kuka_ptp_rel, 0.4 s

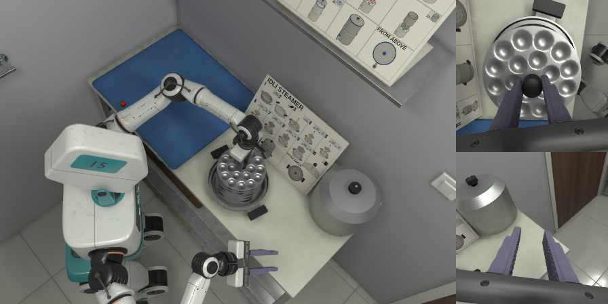R joints 112 66 -88 126 -118 71 85, 554 -256 1099, 84 5 -54, -16 -93 -34, 38. L joints 121 19 -104 69 -62 97 2, 523 114 1048, 0 0 -100, -71 -70 0, 31. Torso joints 287. Base. Camera 290 -518 2394, 12 45 -88, 99 -15 6

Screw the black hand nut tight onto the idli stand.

R: PTP_REL {A1 -0.12, A2 -0.25, A3 -0.09, A4 -0.36, A5 -0.04, A6 -0.10, A7 -0.08}
L: PTP_REL {A1 -1.36, A2 0.59, A3 -0.31, A4 1.45, A5 -0.92, A6 -1.61, A7 -0.21}
L: GRIP(1.1)
